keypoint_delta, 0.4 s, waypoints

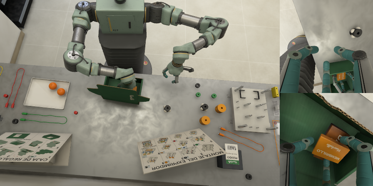R -50 1091 370, 0 100 0, 99 0 -15, 72, tips 0 -43 147, 39 23 147, -37 22 147. L 219 989 417, -1 99 -14, 27 -13 -95, 44, tips 0 30 147, 26 -15 147, -26 -15 147. Base. Camera 1149, 2 95 30, 100 -2 0

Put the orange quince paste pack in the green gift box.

R498456501504501498496501500t500502500i496498500m502499500 L500500500498501504501499496t500500500i500500500m500500500 B500500500
